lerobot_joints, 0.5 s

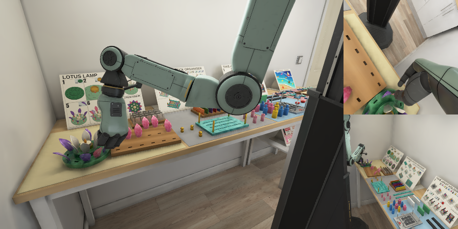R joints 1 4 105 16 -101 -141, 540 21 86, 60 -14 -79, -57 62 -54, 3, tips 20 40 148, 21 72 150, 8 52 89, -14 49 79. Torso joints 832. Base. Camera 209 425 357, 24 -90 -36, -97 -25 -2
{"j1.pos": 1.1, "j2.pos": 4.5, "j3.pos": 105.0, "j4.pos": 15.6, "j5.pos": -101.3, "j6.pos": -141.3, "grip.pos": 3, "thumb_x.pos": 19.8, "thumb_y.pos": 40.0, "thumb_z.pos": 148.3, "index_x.pos": 21.4, "index_y.pos": 72.4, "index_z.pos": 150.0, "middle_x.pos": 8.1, "middle_y.pos": 52.5, "middle_z.pos": 89.0, "ring_x.pos": -13.5, "ring_y.pos": 48.6, "ring_z.pos": 79.2, "t1.pos": 831.9, "forward.pos": 0.0, "left.pos": 0.0, "turn_left.pos": 0.0}

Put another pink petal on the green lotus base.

{"j1.pos": -1.2, "j2.pos": 5.8, "j3.pos": 107.0, "j4.pos": 2.8, "j5.pos": -97.9, "j6.pos": -96.2, "grip.pos": 3, "thumb_x.pos": 19.1, "thumb_y.pos": 40.4, "thumb_z.pos": 148.3, "index_x.pos": 21.4, "index_y.pos": 72.4, "index_z.pos": 150.0, "middle_x.pos": 8.0, "middle_y.pos": 52.5, "middle_z.pos": 89.2, "ring_x.pos": -13.6, "ring_y.pos": 49.0, "ring_z.pos": 79.5, "t1.pos": 831.9, "forward.pos": 0.1, "left.pos": 0.0, "turn_left.pos": 0.0}
